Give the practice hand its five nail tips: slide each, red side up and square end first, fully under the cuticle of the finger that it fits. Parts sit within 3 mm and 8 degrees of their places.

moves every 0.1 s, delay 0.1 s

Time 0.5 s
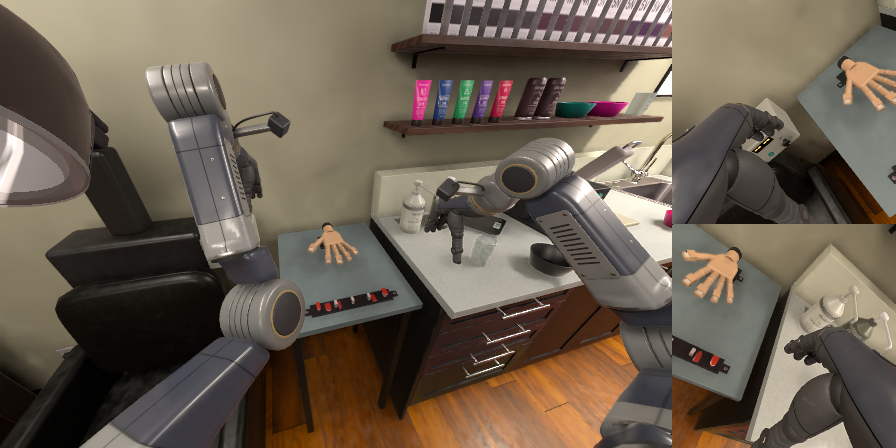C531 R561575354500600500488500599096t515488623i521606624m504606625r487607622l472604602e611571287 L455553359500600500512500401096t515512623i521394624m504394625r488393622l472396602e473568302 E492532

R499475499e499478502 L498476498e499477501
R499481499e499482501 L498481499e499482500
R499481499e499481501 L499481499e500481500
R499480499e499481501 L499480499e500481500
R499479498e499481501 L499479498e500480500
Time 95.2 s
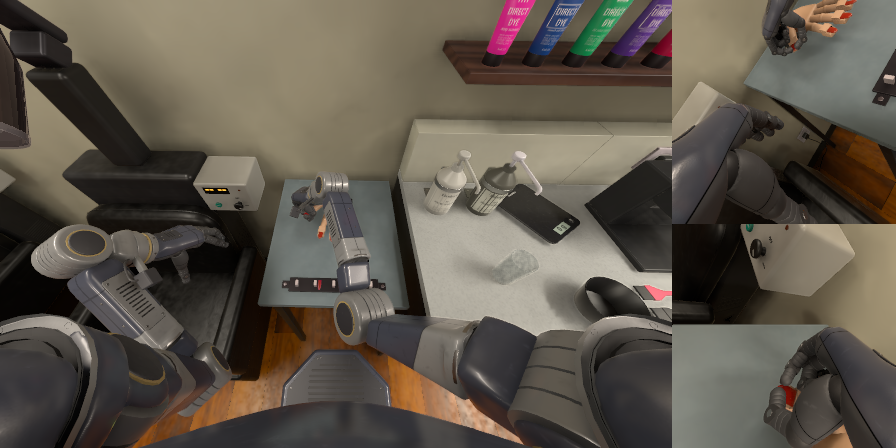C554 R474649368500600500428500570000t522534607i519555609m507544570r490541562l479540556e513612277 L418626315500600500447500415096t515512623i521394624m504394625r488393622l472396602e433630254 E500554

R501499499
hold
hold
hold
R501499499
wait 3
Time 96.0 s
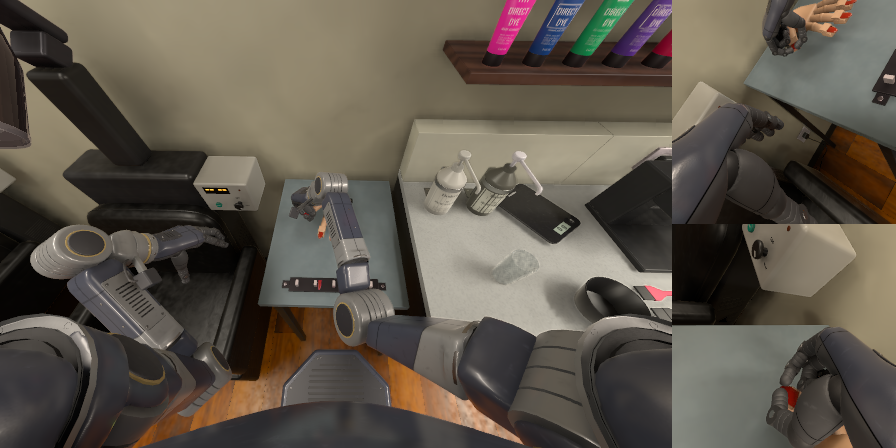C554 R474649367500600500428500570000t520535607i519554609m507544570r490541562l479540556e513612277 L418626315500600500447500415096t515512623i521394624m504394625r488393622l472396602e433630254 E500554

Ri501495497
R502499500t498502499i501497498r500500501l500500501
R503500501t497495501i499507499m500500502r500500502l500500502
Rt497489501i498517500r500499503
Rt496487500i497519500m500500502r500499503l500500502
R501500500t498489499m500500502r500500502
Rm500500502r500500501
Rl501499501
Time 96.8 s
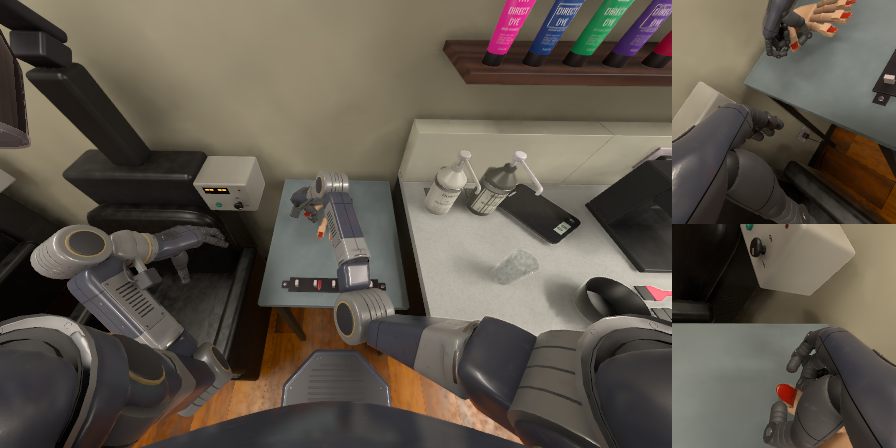C554 R474649368500600500429500570024t516520606i516574608m507544574r490540566l478540559e513612277 L418626315500600500447500415096t515512623i521394624m504394625r488393622l472396602e433630254 E500554

hold
R500499498
R499499497
R497498494
R496496490500501500500
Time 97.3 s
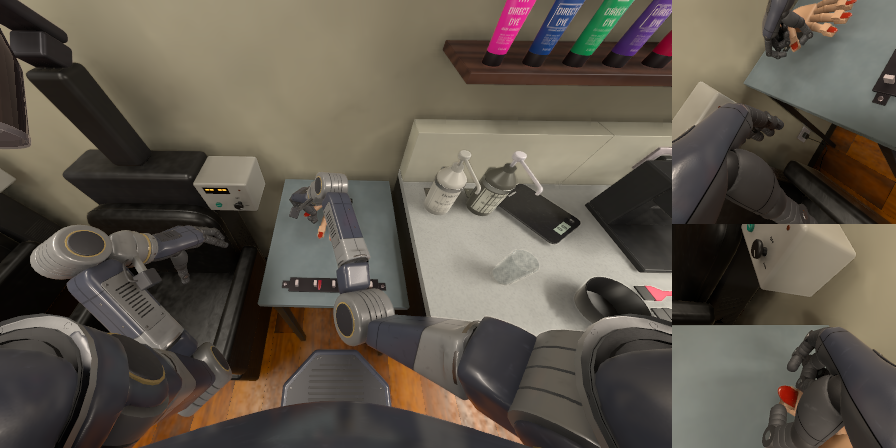C554 R473649366500600500428500570025t516519606i516574608m507544574r490540566l479539560e512612276 L418626315500600500447500415096t515512623i521394624m504394625r488393622l472396602e433630254 E500554

R497493483500504500500
R498492475501508499500
R503494467501512499500
R508497460501516499500
R512501456501518499500
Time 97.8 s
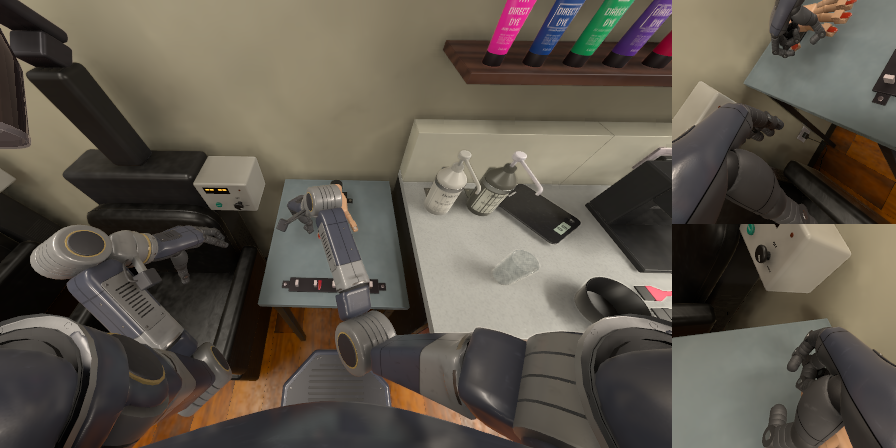C554 R473646354501600502439499580025t516519606i516574608m507544574r490540566l479539560e513617267 L418626315500600500447500415096t515512623i521394624m504394625r488393622l472396602e433630254 E500554

R515504454501519499500
R517507454501520498500e526517464
R517509455500520498500
R517510456500520498500
R518513457500520498500
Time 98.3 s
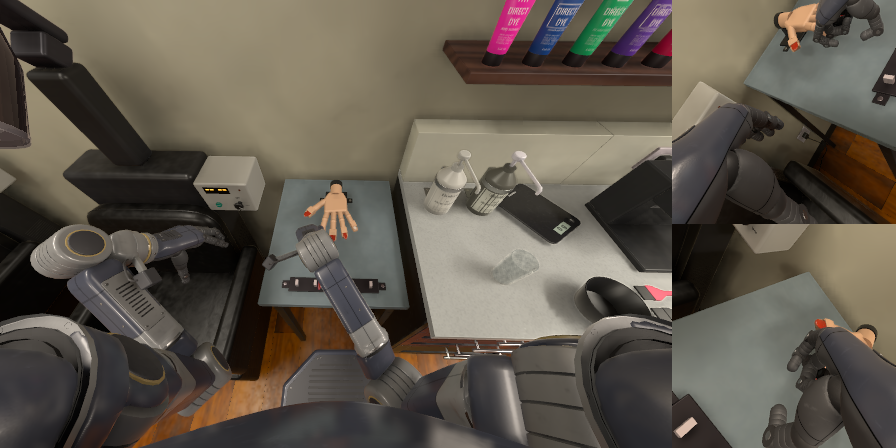C554 R480649330504600503472498596025t516519606i516574608m507544574r490540566l479539560e527628247 L418626315500600500447500415096t515512623i521394624m504394625r488393622l472396602e433630255 E500554

R517515461500518498500
R515515467500516498500
R511514475500513499500
R507512483500509499500
R504508491499505499500e507501503
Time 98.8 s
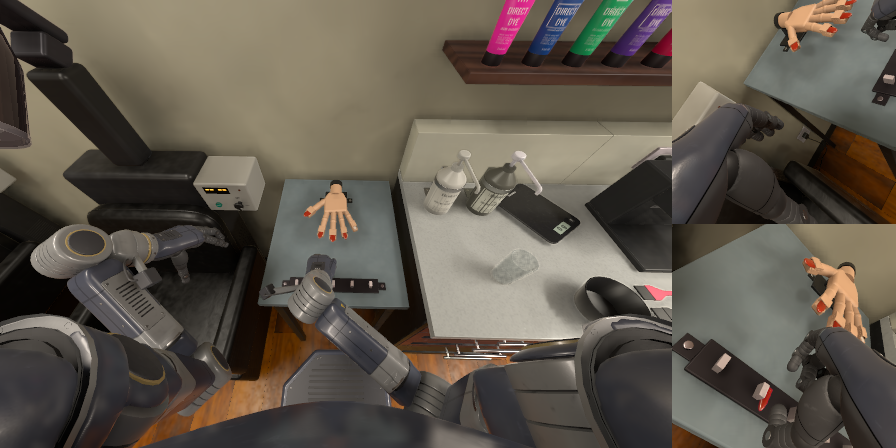C554 R488657312507600503502497600025t516519606i516574608m507544574r490540566l479539560e545632241 L417626315500600500447500415096t515512623i521394624m504394625r488393622l472396602e433630255 E500554

R502503496
hold
hold
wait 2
R501503499
R502507499
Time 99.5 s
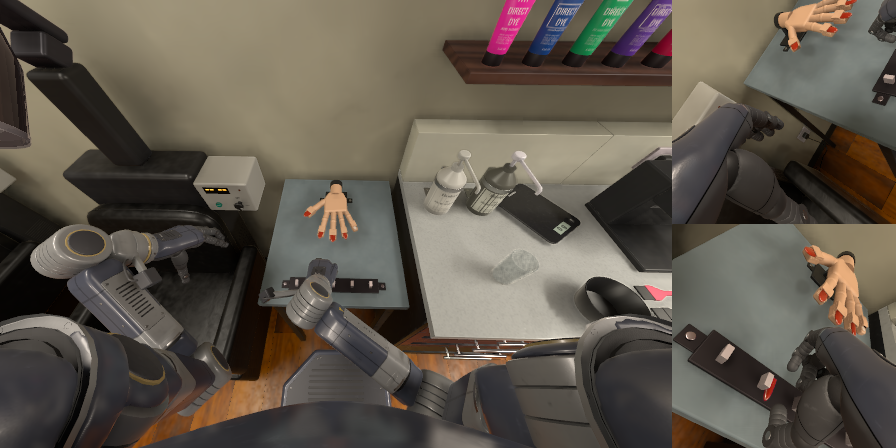C554 R488658311508600502504498600025t516519606i516574608m507544574r490540566l479539560e545632242 L417626315500600500447500415096t515512623i521394624m504394625r488393622l472396602e433630255 E500554

R502511498
R502513497
R501510495
R500505493
R500502491
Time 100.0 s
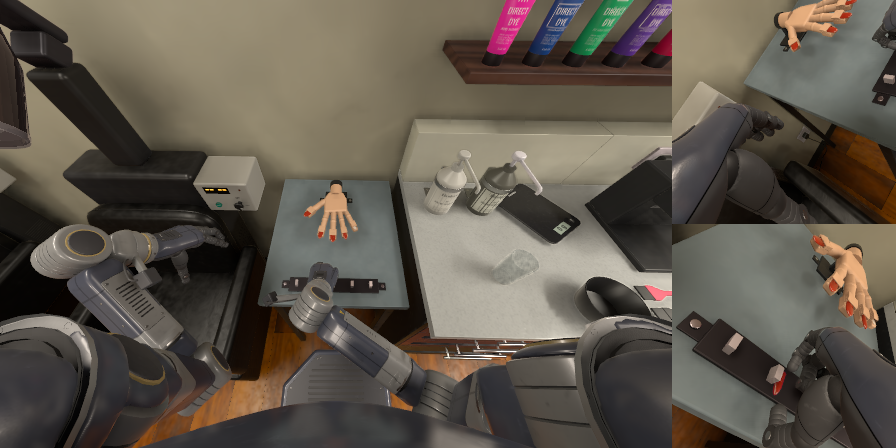C554 R488663310508600502504498600025t516519606i516574608m507544574r490540566l479539560e549632242 L417626315500600500447500415096t515512623i521394624m504394625r488393622l472396602e433630255 E500554

R501500490
R501500491
R501500492i500500499
R501497495
R500494499500499500500
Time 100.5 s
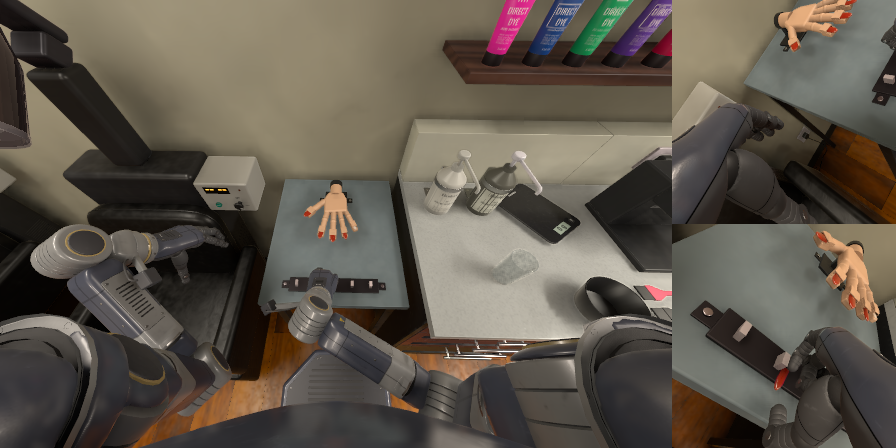C554 R488664306508600502504498600025t516519606i516574608m507544574r490540566l479539560e551632242 L417626315500600500447500415096t515512623i521394624m504394625r488393622l472396602e433630255 E500554

R500490500500494500500
R501488500500487501500
R501491501499478501500
R501495501499470501500
R500497501499467502500
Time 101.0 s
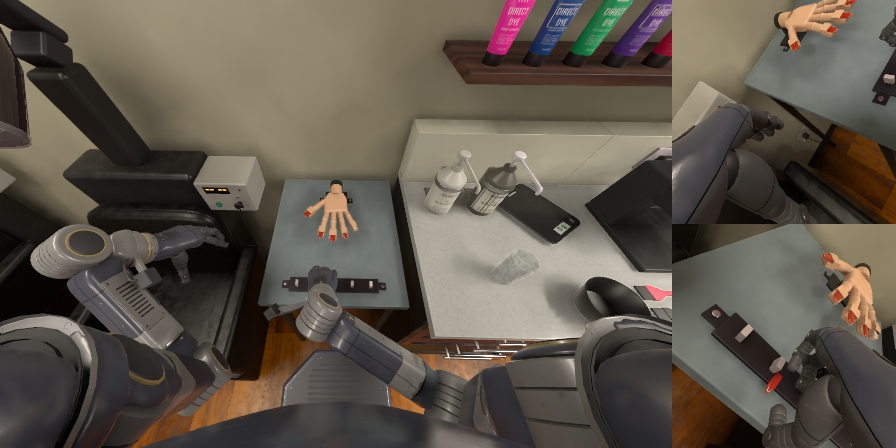C554 R488659306507600502478499598025t516519606i516574607m507544574r490540566l479539560e557632241 L417626315500600500447500415096t515512623i521394624m504394625r488393622l472396602e433630255 E500554

R500498501499466502500
R500498501499465502500
R500498501499465502500
R500499501499465501500
R500500500499465501500
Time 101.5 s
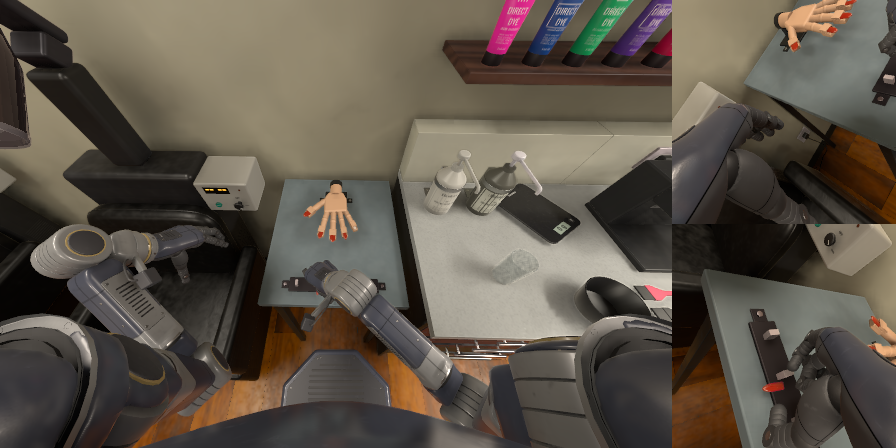C554 R487658307502600503424499565025t516519606i516574607m507544574r490540566l479539560e560631239 L417626315500600500447500415096t515512623i521394624m504394625r488393622l472396602e433630255 E500554

R499500500498466501500
R499499501498468501500
R499499500499474501500
R500499500500482501500
R501499499500491500500
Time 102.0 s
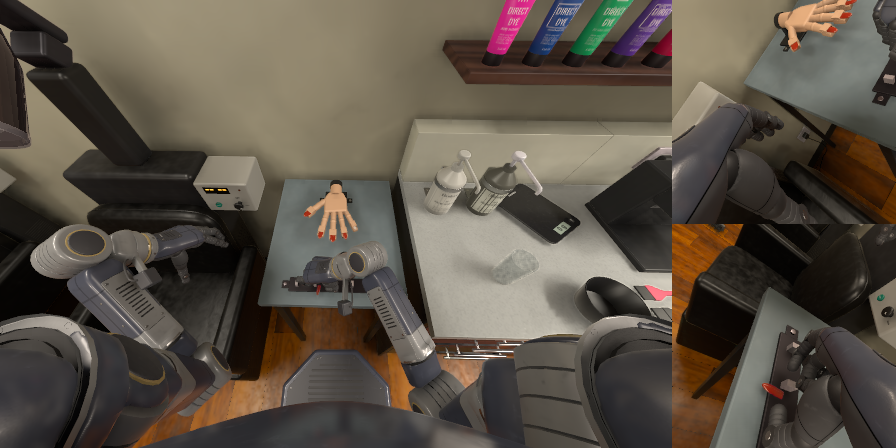C554 R487658308499600500402499518025t516519606i516574607m507544574r490540566l479539560e547632242 L417626315500600500447500415096t515512623i521394624m504394625r488393622l472396602e433630254 E500554

hold
hold
hold
R500500499
hold
hold
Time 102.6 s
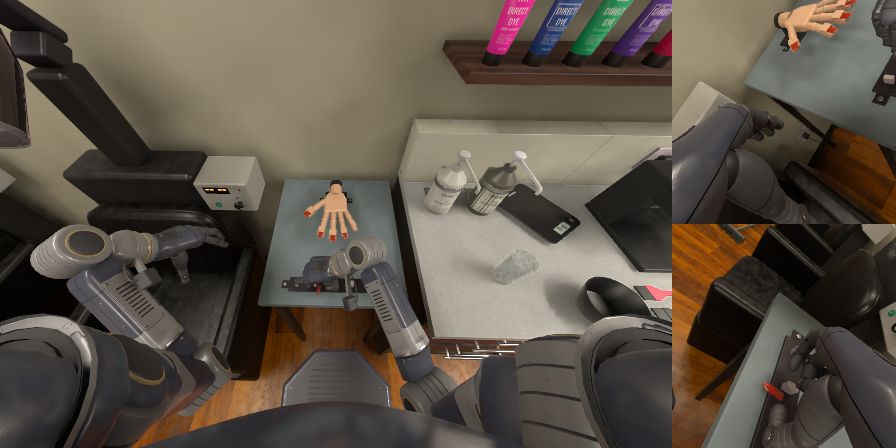C554 R487658308499600500400499510025t516519606i516574607m507544574r490540566l479539560e544632243 L417626315500600500447500415096t515512623i521394624m504394625r488393622l472396602e433630254 E500554

R501500499
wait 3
R500501499t501508500i501492500
R500501499500501500500t501511500i501489501
R500501499500503500500i501490501
R500502499500503500500t501506500
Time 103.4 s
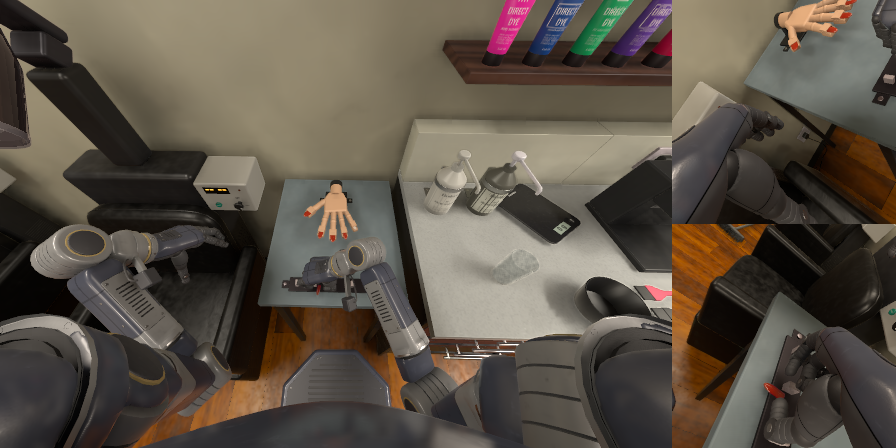C554 R487659308499600500401499512011t517529606i517564608m507544574r490540566l479539560e545632243 L417626315500600500447500415096t515512623i521394624m504394625r488393622l472396602e433630254 E500554

R500503499500503500500t499496500i500498499
R500503499500504500500t500501498i501494497m500500498r500500498l500500498
R500504499500504500500t500501500i500499500m499500500r500500501l500500501
R500506499500503500500m500500501r500500501l500500501
R500508499t500501500i500499500m500500501r500500501l500500501
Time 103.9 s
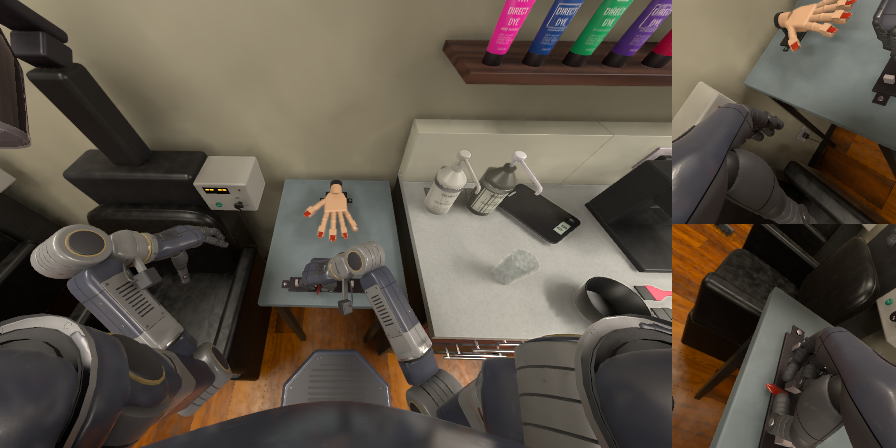C554 R486661308499600500402499518007t517531606i518560607m506544573r490540566l479539559e547632242 L417626315500600500447500415096t515512623i521394624m504394625r488393622l472396602e433630254 E500554

R501509499t500501500i500501500
R501507499
R501504499
hold
Rm500500501
hold
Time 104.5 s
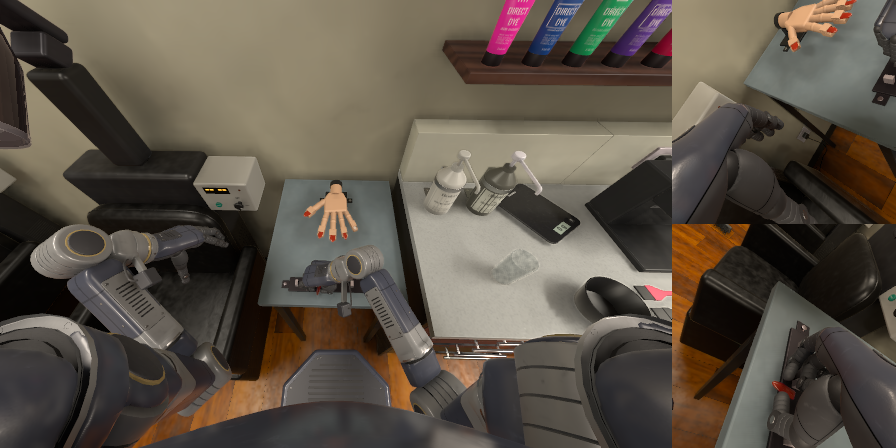C554 R486664308499600500402499518006t517532606i518561607m507544574r490540566l479539560e548632242 L417626315500600500447500415096t515512623i521394624m504394625r488393622l472396602e433630255 E500554

Ri499501501
Rt500504501i500497501
Ri500496501
Rt500504500i500496500
Ri500495500
Rt500502500i500495500
Rt500497500i500500501
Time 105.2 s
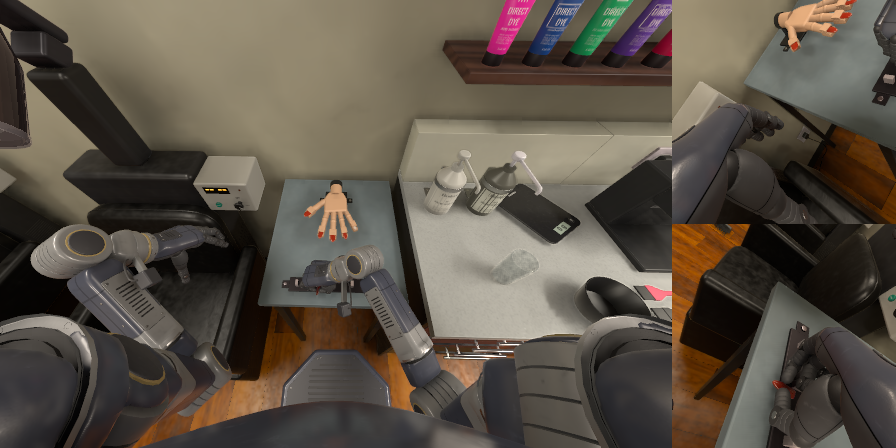C554 R486664308499600500402499518000t517536607i518557608m507543574r490540566l479539560e548632242 L417626315500600500447500415096t515512623i521394624m504394625r488393622l472396602e433630255 E500554

Rt500500499i500499499m500500499r500500499l500500499
Rt501503497i501497497m500500497r500500497l501500497
Rt501505498i501495498
R502500499m500500497r500500497l501501497
R502498499m500500497r500500497l501500497
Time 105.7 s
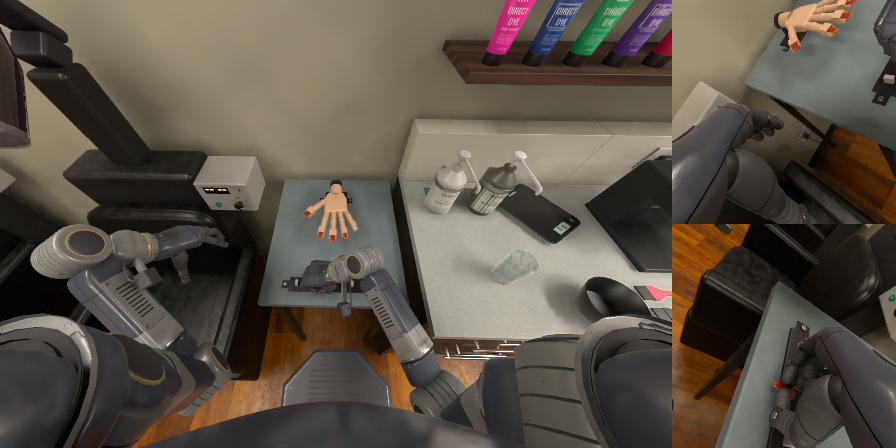C554 R486664308499600500402499518000t518535606i519556607m507544571r490540564l479539557e548632241 L417626315500600500447500415096t515512623i521394624m504394625r488393622l472396602e433630255 E500554

R501495499m500500497r500500497
R500491499t501506497i501495498m500500497r500500497l500500498
R500489499m500500497r500500497l500500498
R501488499
R501490499t500506497m500500497r500501498l500501498
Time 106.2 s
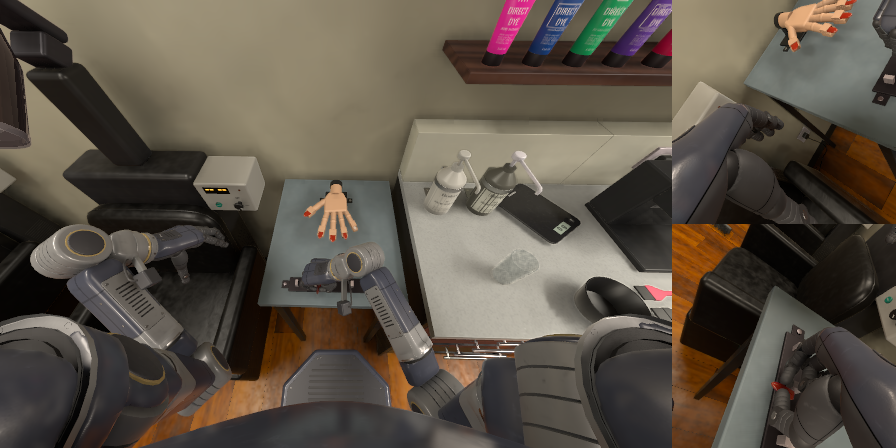C554 R486660308499600500402499518000t518535606i519556608m507544567r490540559l479539553e547632242 L417626315500600500447500415096t515512623i521394624m504394625r488393622l472396602e433630254 E500554

R501493499
hold
Rm500501498r499501499l500501499
hold
hold
R504496502500499501500r500502499
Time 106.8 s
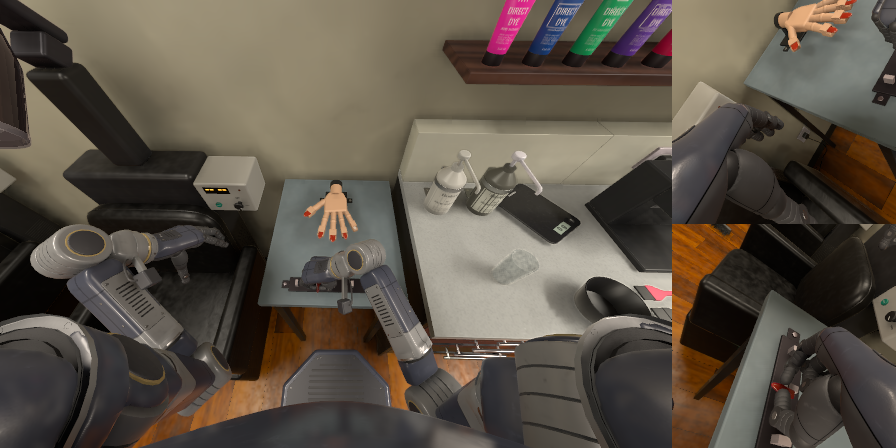C554 R486658308499600500402499518000t517535606i519556608m507545563r490541557l478541551e546632242 L417626315500600500447500415096t515512623i521394624m504394625r488393622l472396602e433630254 E500554

R508492506500496502500
R514488513500493502500
R521486520499491502500
R527485526498489503500
R531487530498487504500e464487539
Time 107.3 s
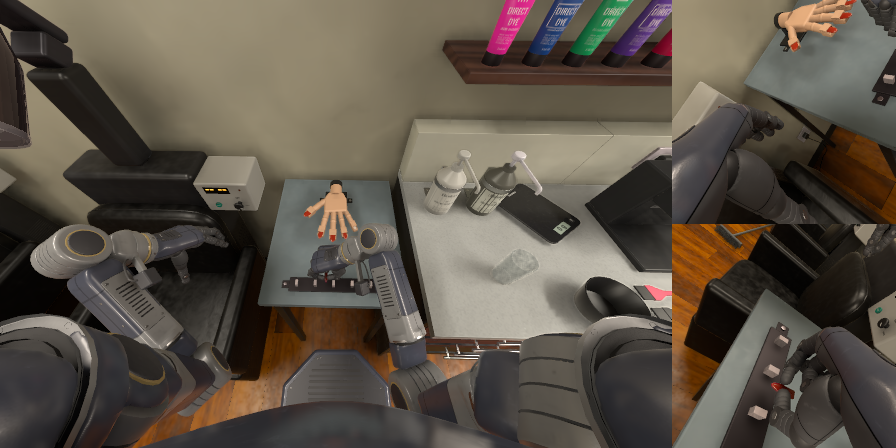C554 R495652317495600498400495505000t517535606i519556608m507545563r490543556l478541551e535630251 L417626315500600500447500415096t515512623i521394624m504394625r488393622l472396602e433630255 E500554

R533489533498486504500
R532491534498486504500
R527493530498488503500e499484547
R521495526499490502500e520491538
R519497523499491502500e534495533
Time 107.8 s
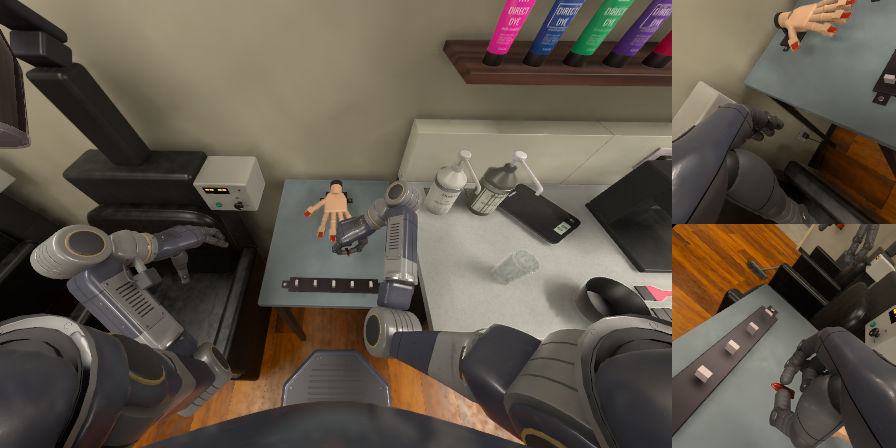C554 R509648332489599493402488483000t517535606i519556608m507545563r490543556l478541551e527622271 L417626315500600500447500415096t515512623i521394624m504394625r488393622l472396602e433630254 E500554

R519499524498492502500e533490534
R518500528498491503500e524483536
R513501525499492502500e515481531
R507501517499495501500
R503500507
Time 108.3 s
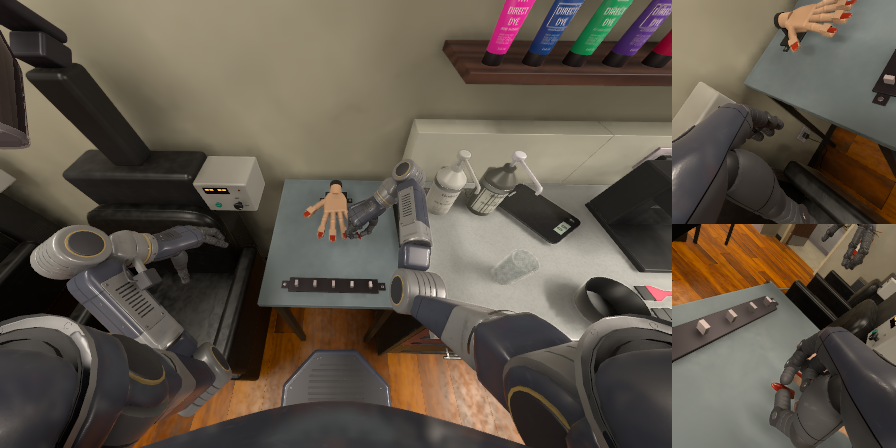C554 R517648346487598487407483468000t517535606i519556608m507545563r490543556l478541551e542614291 L417627315500600500447500415096t515512623i521394624m504394625r488393622l472396602e433630254 E500554

R501499501
hold
hold
hold
Rt502505498
hold
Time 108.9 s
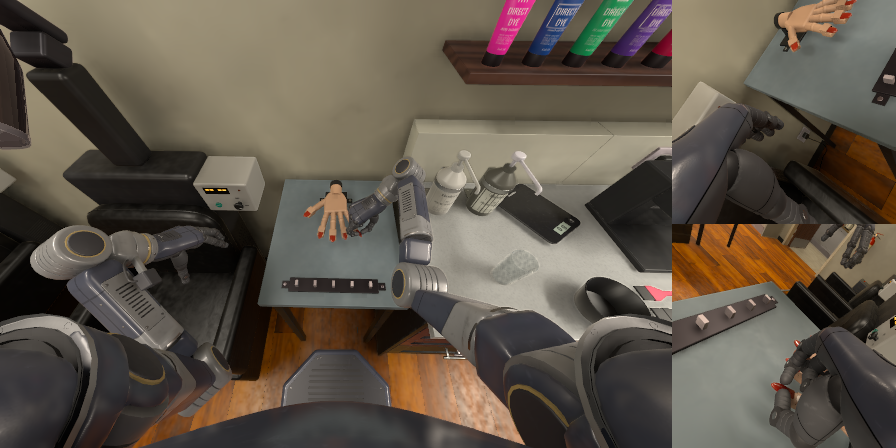C554 R517648347487598487407483468000t517535606i519556608m507545563r490543556l478541551e542614292 L417627315500600500447500415096t515512623i521394624m504394625r488393622l472396602e433630254 E500554

R500500499500499500500
R499500501
R498501504
R498501505
R498501505
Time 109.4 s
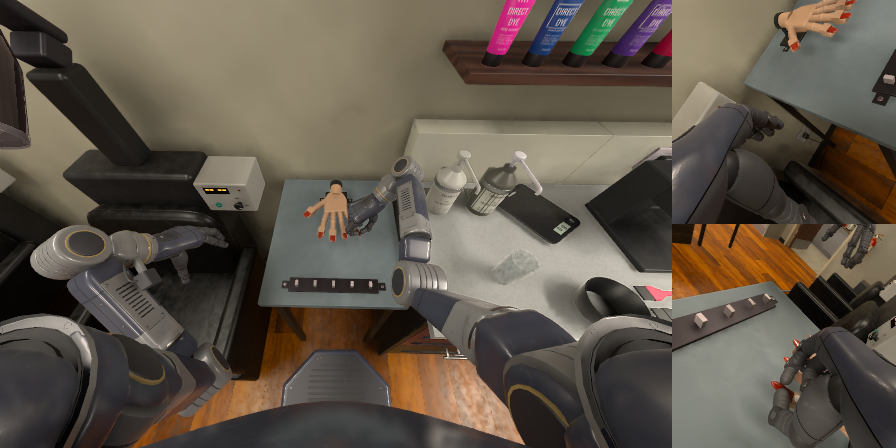C554 R517648348487598487407483467000t518535607i519555608m507545563r490543556l478541551e542613293 L417627315500600500447500415096t515512623i521394624m504394625r488393622l472396602e433630254 E500554

R498501505
R498500505
R498500504
R499499503
R499499502
